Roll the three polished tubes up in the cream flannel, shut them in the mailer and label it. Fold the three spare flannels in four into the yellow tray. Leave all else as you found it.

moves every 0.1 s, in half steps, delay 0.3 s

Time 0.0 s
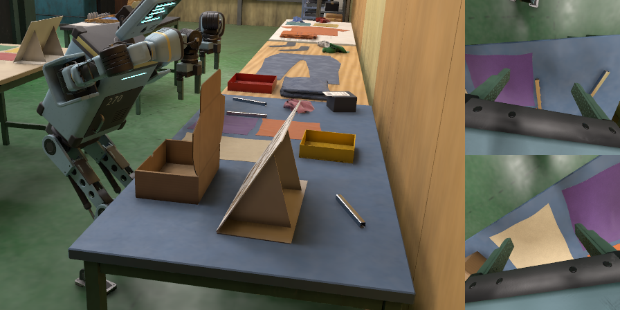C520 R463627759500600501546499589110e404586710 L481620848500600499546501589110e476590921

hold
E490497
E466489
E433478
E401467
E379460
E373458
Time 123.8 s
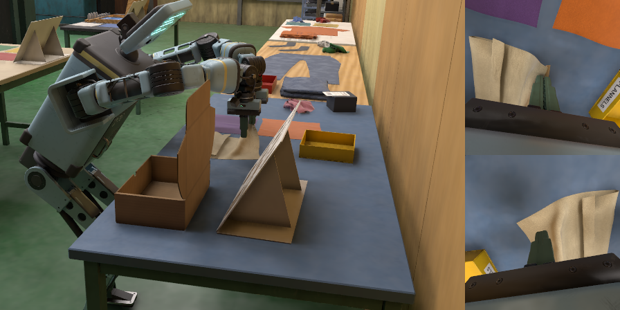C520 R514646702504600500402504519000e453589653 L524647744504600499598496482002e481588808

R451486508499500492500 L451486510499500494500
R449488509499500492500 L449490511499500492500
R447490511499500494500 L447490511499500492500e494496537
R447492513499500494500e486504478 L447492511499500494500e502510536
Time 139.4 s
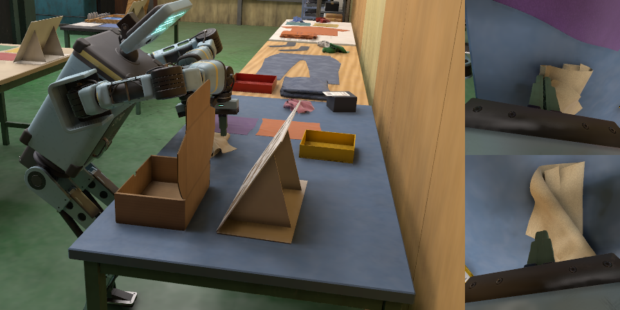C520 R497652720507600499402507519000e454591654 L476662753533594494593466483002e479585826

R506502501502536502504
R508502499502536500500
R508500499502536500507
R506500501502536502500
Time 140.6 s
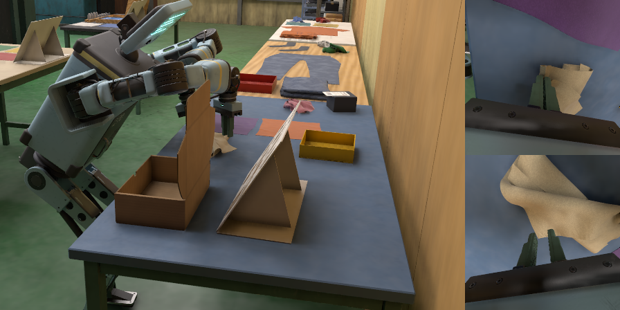C520 R501653721503600498444503583024e455589659 L476662753533594494593466483002e479585826

R504502501500534500504
R502504502500534500500
R504504501502536500503
R504504501502536502500
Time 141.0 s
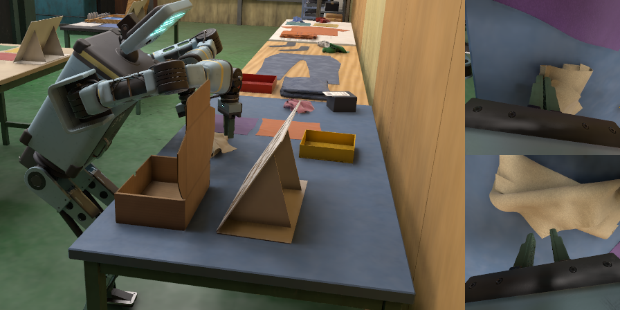C520 R502654721501600499469501595031e455589660 L476662753533594494593466483002e479586826

R502506502502534502500e501494508
R502514502500530500500
R502520502500526500500
R502528502500522500500
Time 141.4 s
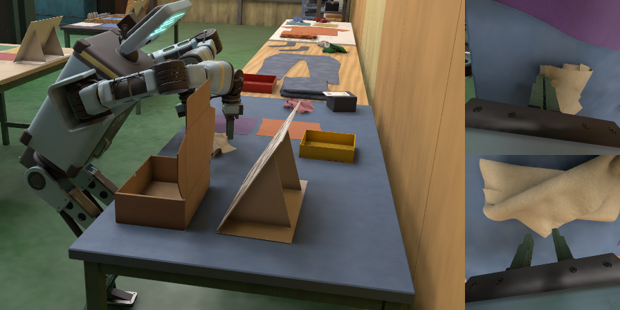C520 R503655721500600500496500600034e456588661 L476662753533594494593466483002e479585826

R502530502500520500500
R500524502500512500500
R500518500
R500516500
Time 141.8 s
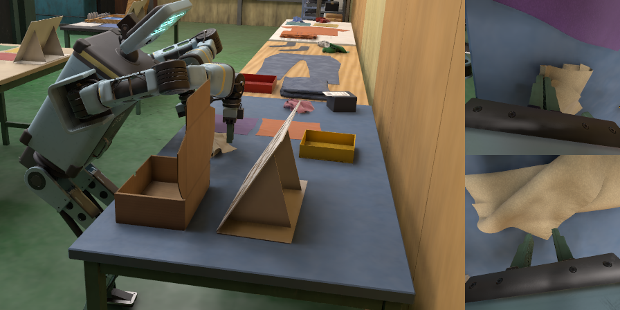C520 R504660722500600500515500599034e457590662 L476662753533594494593466483002e479585826

R502514500
R500512500
R500510500
R500508500
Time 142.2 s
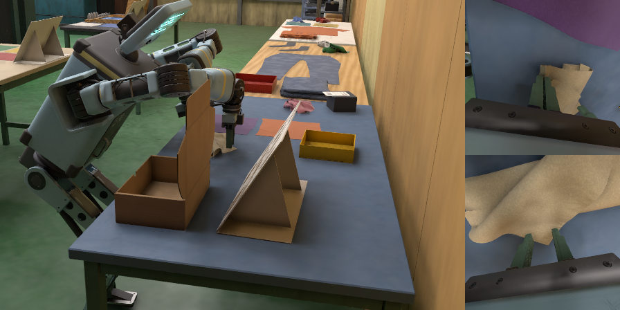C520 R504664722500600500518500598034e457592662 L476662753533594494593466483002e479585826

R500506500
hold
hold
R500506500500500500493
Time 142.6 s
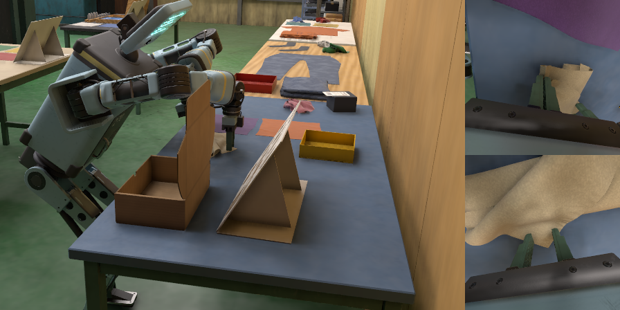C520 R504666722500600500518500598034e458593662 L476662753533594494593466483002e479585826

hold
hold
R500506498
R500506498500500500496
hold
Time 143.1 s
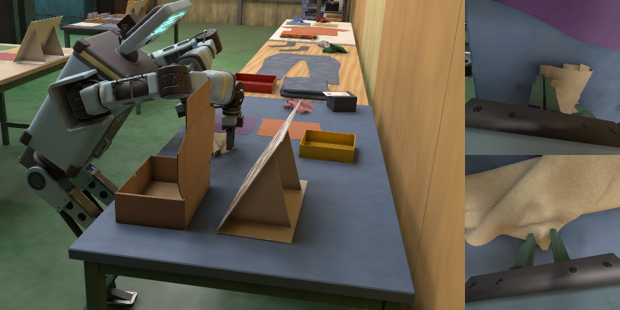C520 R504666722500600500519500598027e458593662 L476662753533594494593466483002e479585826

hold
hold
R500506498498500500495
hold
hold
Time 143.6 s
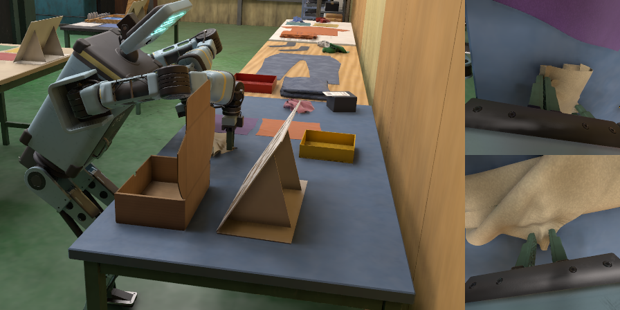C520 R504666722501600501519499598023e457593662 L476662753533594494593466483002e479585826

hold
R500506500500500502494
hold
hold
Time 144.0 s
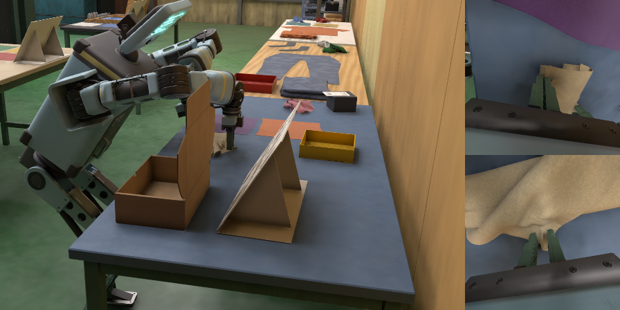C520 R504666722501600500519500598018e457593662 L476662753533594494593466483002e479585826

hold
R500506498500500500497
R500506498500500500497
hold
hold
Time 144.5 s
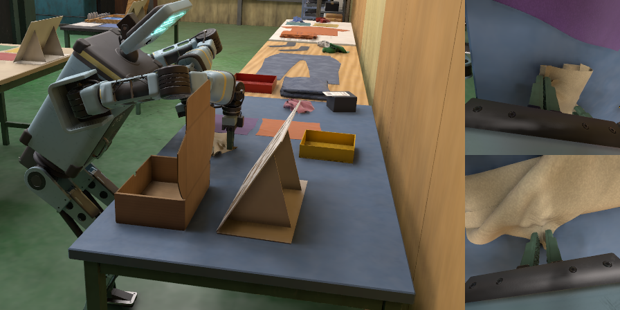C520 R504666722500600500519500598009e458593662 L476662753533594494593466483002e479585826

R500506500498500500495
hold
hold
hold
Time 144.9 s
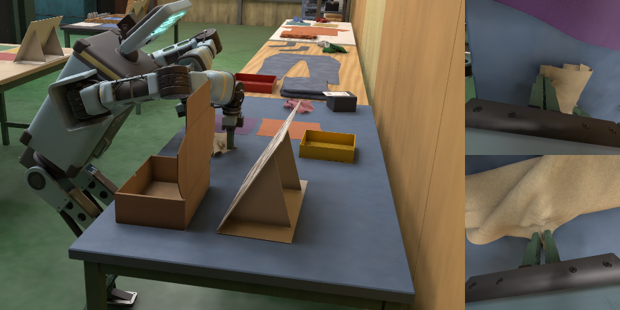C520 R504666722500600500519500598002e458593662 L476662753533594494593466483002e479585826

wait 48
R498498498
R496488499
R496482499
R494480499e494482499
R494480499
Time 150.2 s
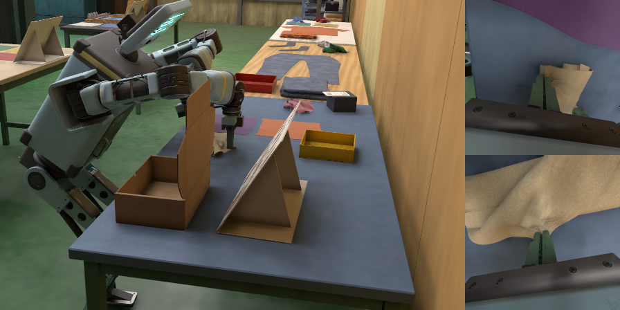C520 R503665722500600500519500598002e458593662 L476662753533594494593466483002e479585826

R496480499
hold
R500496500
hold
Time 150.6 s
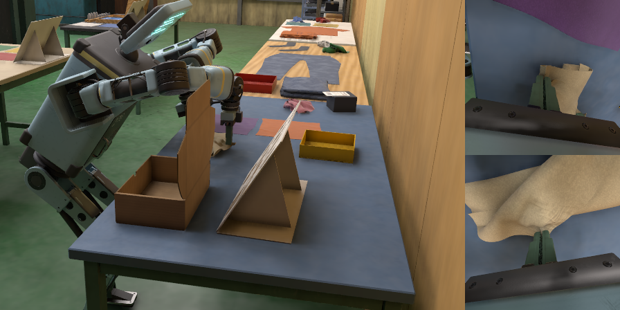C520 R502660721500600500519500598002e456589661 L476662753533594494593466483002e479585826

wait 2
R494486499502500498500
R487472496503500495500
R483468493503500493500
R481474493501500494500
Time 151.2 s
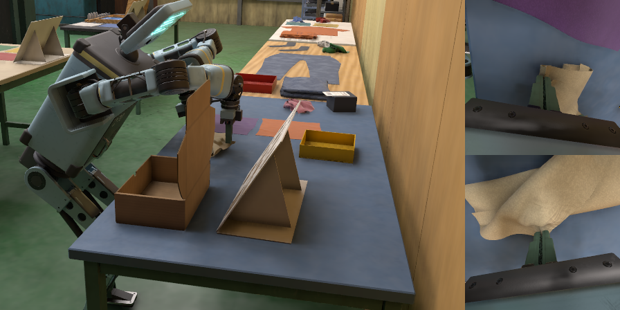C520 R502660721500600500519500598002e456589661 L476662753533594494593466483002e479585826

R481478493501500496500
R481484493501500496500
R478488490503500493500
R474490488503500493500
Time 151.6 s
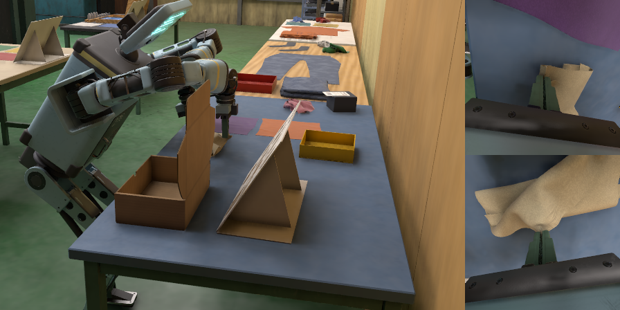C520 R498653720505600502519498598002e452584656 L476662753533594494593466483002e479585826

R469492487503500495500e477484473
R467492487503500495500e475484474
R465494486501500494500e478498467
R467496483501500494500e483516462
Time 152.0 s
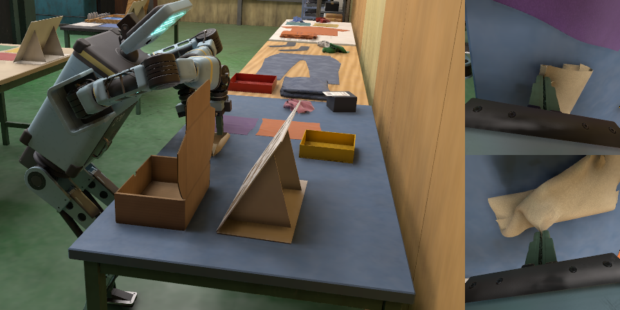C520 R493650718510599504519495598002e447581650 L476662753533594494593466483002e479585826

R467498485503500493500
R467500487503500495500
R468500489501500496500
R470504489501500494500e483510472
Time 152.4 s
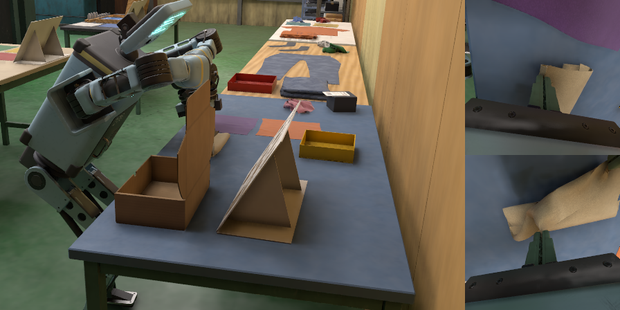C520 R485649714514599505518492598002e443582642 L476662753533594494593466483002e479585826

R469508487503500493500e486526468
R469512487503500493500e485522470
R470516489503500493500
R470518491501500496500
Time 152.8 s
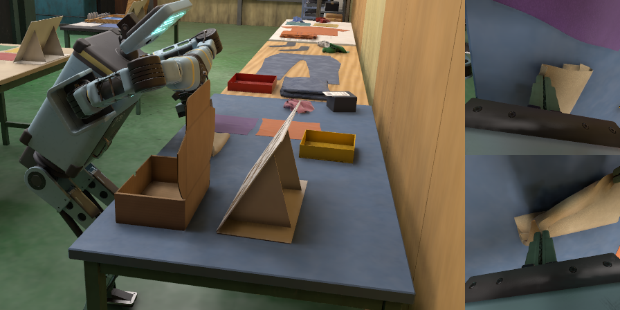C520 R478649712519598507518490598002e439585636 L476662753533594494593466483002e479585826

R470516493501500496500
R473518494503500493500
R475518494503500493500
R477518496501500496500
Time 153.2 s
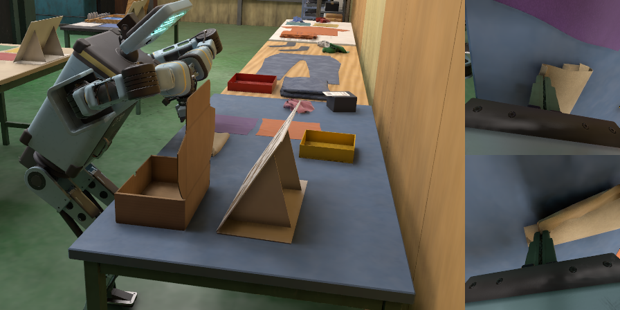C520 R472653709524597508517487598002e436587631 L476662753533594494593466483002e479585826

R479520495501500496500
R481522495501500496500 L500500502500500500500
R481522495501500496500
R483520497501500496500
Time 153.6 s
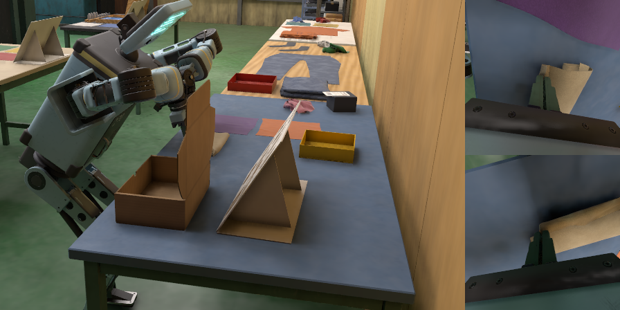C520 R466657708528595510517485597002e434590628 L476662753533594494593466483002e479585826

R489514498 L503502504
hold
hold
hold
